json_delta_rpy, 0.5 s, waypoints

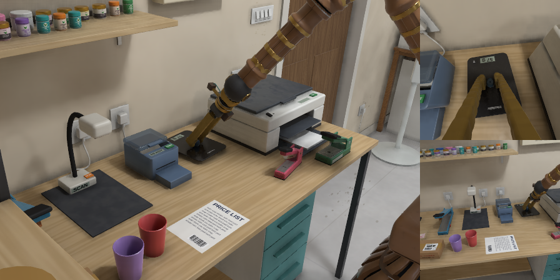R 902 447 828, 58 3 -81, 5 -100 0, 28. Camera -144 1505 1584, 60 -66 -46, -73 -69 3

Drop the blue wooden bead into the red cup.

{"arm": {"position": {"x": -0.8, "y": -0.2, "z": 20.3}, "grip": 0.00}}
